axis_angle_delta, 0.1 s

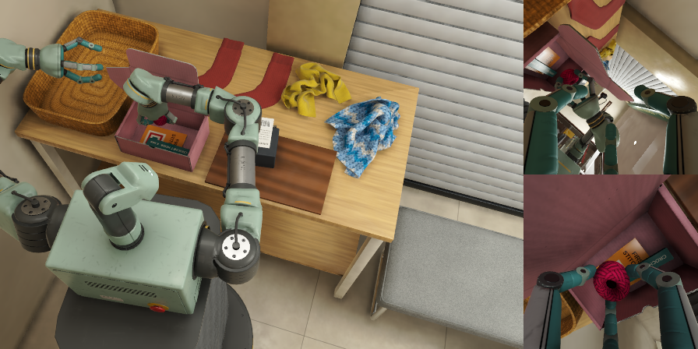R 530 122 933, 30 4 -95, -93 -22 -30, 47, tips 0 -32 146, 28 16 145, -27 16 145. L 571 294 1082, 32 -90 -29, 91 21 36, 77, tips 0 47 146, 40 -23 147, -40 -23 147. Base. Camera -284 -287 2128, 49 5 -87, 16 -99 4

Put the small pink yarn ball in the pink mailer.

right position: 1.2 3.5 0.4; rotation: 0.12 -0.26 -0.96 4.7; gripper: 3.2; thumb: 0.0 0.6 -0.2; index: -0.8 -0.4 -0.2; middle: 0.7 -0.5 -0.3
left position: 0.0 0.0 0.1; gripper: 7.7; thumb: 0.0 0.0 0.0; index: 0.0 0.0 0.0; middle: 0.0 0.0 0.0
base: 0.0 0.0 0.0
